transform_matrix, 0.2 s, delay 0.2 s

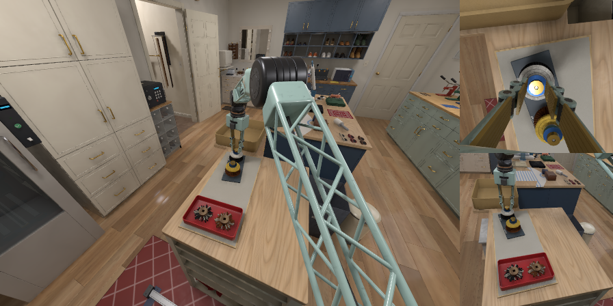R 888 524 126, 0 0 -100, -25 -97 0, 40. Camera 61 243 719, 75 30 -59, 37 -93 0
matrix: 0.967 -0.255 0.000 0.888 -0.255 -0.967 0.002 0.524 -0.001 -0.002 -1.000 0.126; gripper: 0.040

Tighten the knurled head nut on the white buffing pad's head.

matrix: 0.920 0.392 -0.001 0.888 0.392 -0.920 0.002 0.524 -0.001 -0.002 -1.000 0.126
